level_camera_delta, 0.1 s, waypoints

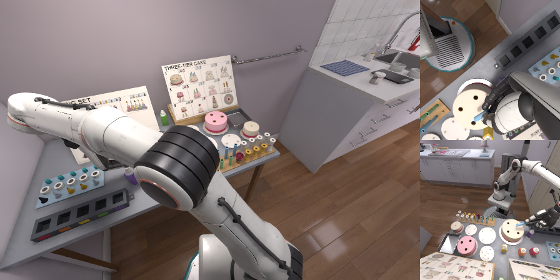R -275 471 393, 69 48 54, -36 88 -31, 4, tips 22 53 176, 34 78 178, 9 80 178, -15 61 79, -31 59 72. Base. Camera 1459, 0 72 70, 100 0 0

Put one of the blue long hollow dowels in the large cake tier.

R502498507497510514496t499511496i498495498m500494497r500500500l501500500 B501500500
